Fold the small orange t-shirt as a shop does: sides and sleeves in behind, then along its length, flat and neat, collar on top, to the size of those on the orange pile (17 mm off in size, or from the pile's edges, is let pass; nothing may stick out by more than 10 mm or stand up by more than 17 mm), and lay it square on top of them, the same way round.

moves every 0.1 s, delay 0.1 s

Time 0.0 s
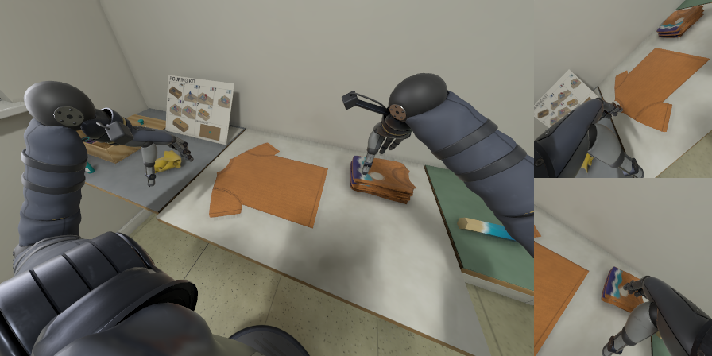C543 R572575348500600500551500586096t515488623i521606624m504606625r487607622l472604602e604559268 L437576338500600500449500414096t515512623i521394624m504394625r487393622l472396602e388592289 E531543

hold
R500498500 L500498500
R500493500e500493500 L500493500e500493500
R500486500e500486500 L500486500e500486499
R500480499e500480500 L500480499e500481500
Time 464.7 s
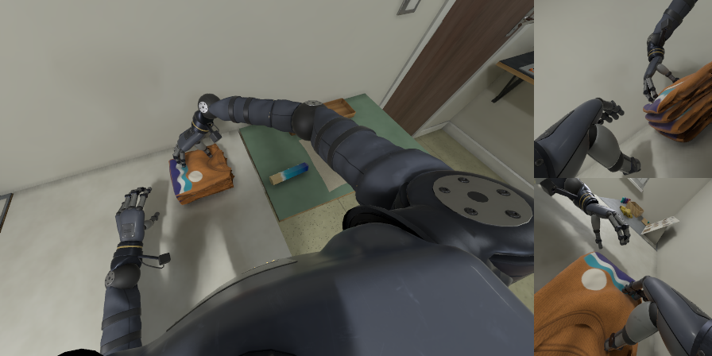C560 R433638348496600498410496457084t515499626i520595627m504600626r487597622l472597606e528578334 L404640304489558581508582443082t515502624i521404625m504405625r487404622l473405607e440623179 E475560

Rr500498500l500498501
Rt500499500r500497500l500498501
Rt500498500
R500500500t500497499i500501499
R501498500t500496499
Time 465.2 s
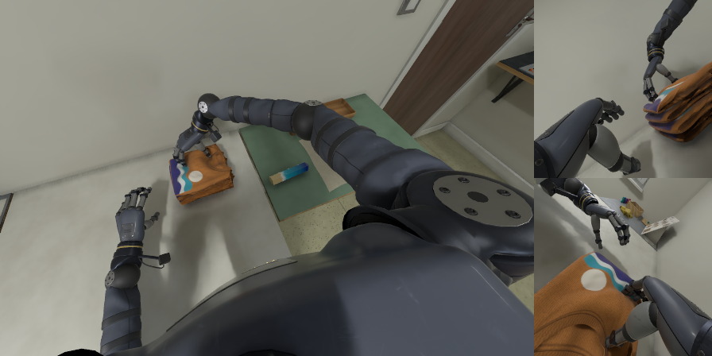C560 R433638348496600498410496457082t515499626i521594626m504599626r487593622l472594607e528578334 L404640304489558581508582443082t515502624i521404625m504405625r487404622l473405607e440623179 E475560

R501495500 L500500500
R500490500
R500486500l500499500
R500485500t500496499i500506500m500503499r500508500l500507497
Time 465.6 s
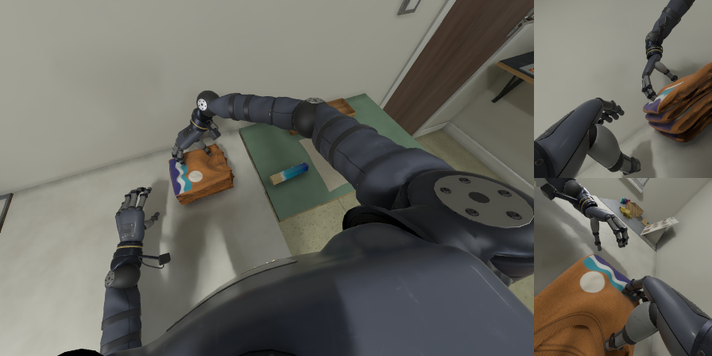C560 R434635347497600498410496457086t515496625i521595625m504599626r487593622l472594607e529576335 L404640304489558581508582443082t515502624i521404625m504405625r487404622l473405607e440623179 E475560

R500486500t500495499i500507500m500504500l500509496
R500487500r500508500
R501487501i500503500m500502500r500505500
R503488502499500501500
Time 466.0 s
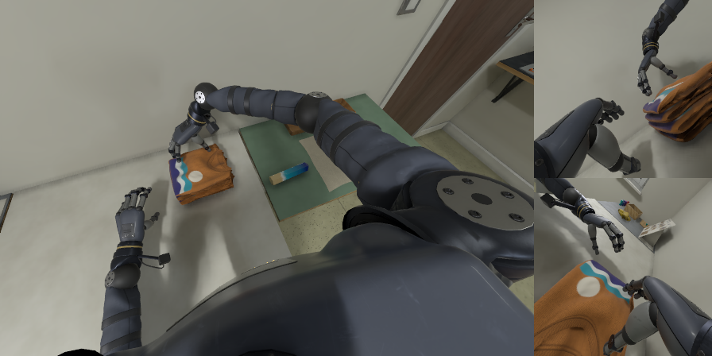C560 R434629348497600498410496457096t515491624i521602625m504603626r487601622l472602603e530574336 L404640304489558581508582443082t515502624i521404625m504405625r487404622l473405607e440623179 E475560

R507489503499500503500
R511491505498500505500
R515492506497500506500
R517493508496500507500
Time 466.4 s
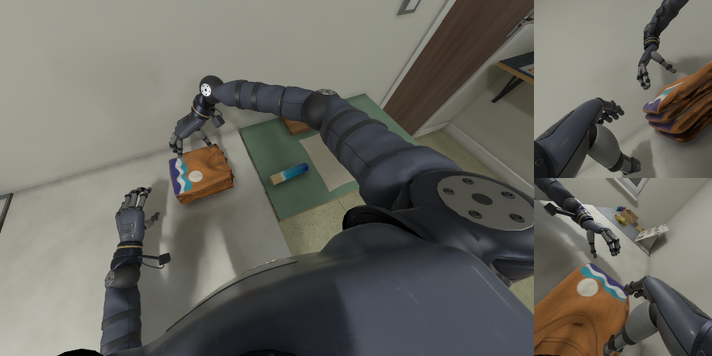C560 R438624350490599496410489457096t515491624i521602626m504603625r487604622l472603603e537573338 L404640304489558581508582443082t515502624i521404625m504405625r487404622l473405607e440623179 E475560

R516494508496500507500
R513497506497500506500
R508498503
R503499501499500501500
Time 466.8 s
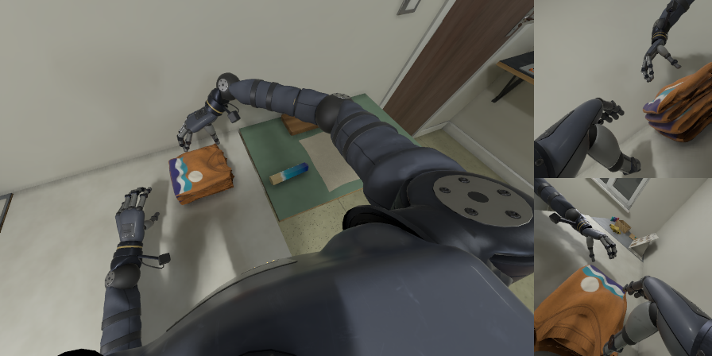C560 R443622352482598491412480458096t515491624i521602626m504603625r487604622l472603603e543576338 L404640304489558581508582443082t515502624i521404625m504405625r487404622l473405607e439623179 E475560

hold
R500500500500500500500
R500500500
Rt504502501i501503499
Rt530520502i502514494m500508499r500502499
